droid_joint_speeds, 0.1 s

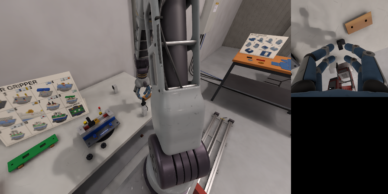R joints 34 23 122 -1 35 79, 644 -252 102, -1 -1 -100, -38 -92 1, 26, tips 18 -21 147, 18 21 146, -18 20 146, -18 -20 146. Torso joints 435. Base. Camera 258 129 564, 51 -54 -66, -73 -69 0

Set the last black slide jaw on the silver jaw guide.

[-0.03, -0.04, 0.07, 0.01, -0.07, 2.01, 0.80, 0.000, 0.000, 0.000, 0.000, 0.000, 0.000, 0.000, 0.000, 0.000, 0.000, 0.000, 0.000, 0.000, 0.000, 0.000, 0.00]
